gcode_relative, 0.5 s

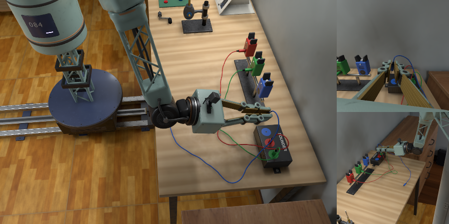R 681 842 169, -5 97 -24, 99 1 -15, 10. Camera 1164 513 920, -56 2 -82, 6 100 -2

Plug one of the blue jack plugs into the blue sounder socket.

G91 G1 X3.3 Y21.6 Z-5.4 A6.4 B-7.2 C6.6 S0.0
